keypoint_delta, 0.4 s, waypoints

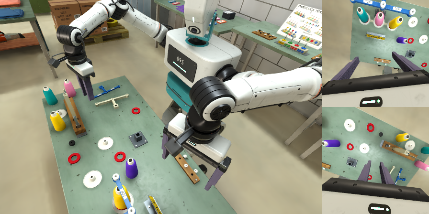R -286 513 577, 1 100 0, -73 1 68, 33. L 98 451 221, 0 100 0, -79 0 61, 128. Base. Camera 1499, 4 70 71, 100 -6 0

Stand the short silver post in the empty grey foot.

R469529500477500486520499514 L499500499502500503501500501 B500500500
